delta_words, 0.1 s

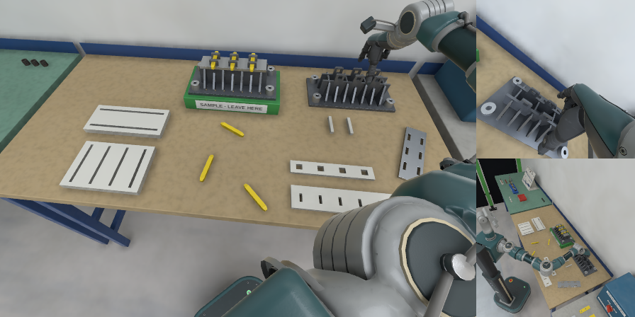R 396 419 620, 2 100 1, 10 -1 100, 71, tips 15 -12 123, 15 103 124, 6 44 75, -10 41 66, -21 39 60. Base. Head -35 56. Camera 542, 0 83 56, 100 0 0

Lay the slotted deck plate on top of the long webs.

R right 10 up 11 near 20 ccw 5 close 1t500500500i500502500m500500500r500500499l500500500 B500500500
